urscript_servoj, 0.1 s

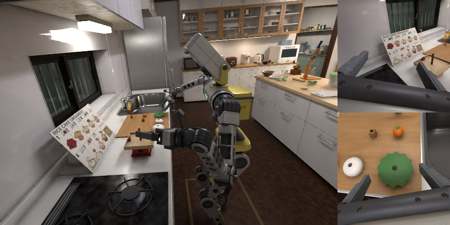R joints 84 102 -102 109 -81 29 -19, 422 -457 84, 67 21 -71, 30 -95 0, 110. L joints 10 34 54 119 -89 83 -48, 399 413 316, 88 -46 -7, -45 -81 -37, 110. Torso joints 415. Base. Camera 285 965 622, 6 -92 -38, -100 -3 -7
servoj([1.4711, 1.7835, -1.7817, 1.9075, -1.4176, 0.5083, -0.3300]) # right
rq_move(0) # right
servoj([0.1784, 0.5965, 0.9435, 2.0778, -1.5473, 1.4534, -0.8417]) # left
rq_move(0) # left
set_torso([0.415])
set_base([0.000, 0.000, 0.0000])

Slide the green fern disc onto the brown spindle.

servoj([1.4644, 1.7681, -1.7876, 1.8987, -1.4260, 0.4945, -0.3206]) # right
